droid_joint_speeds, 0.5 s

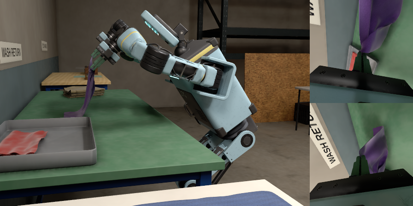R joints 144 25 -73 97 68 -98 -23, 604 -96 317, 72 0 -70, -70 0 -72, 2. L joints 139 28 -75 102 -117 95 -20, 613 101 263, 72 0 -70, -70 0 -72, 3. Torso joints 287. Base. Camera 652 1573 339, -22 -96 -17, -97 22 1

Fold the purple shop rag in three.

[0.03, 0.09, -0.04, 0.29, 0.38, -0.12, 0.27, 0.99, -0.06, 0.05, 0.06, 0.24, 0.29, 0.20, 0.19, 0.98, 0.000, 0.000, 0.000, 0.000]
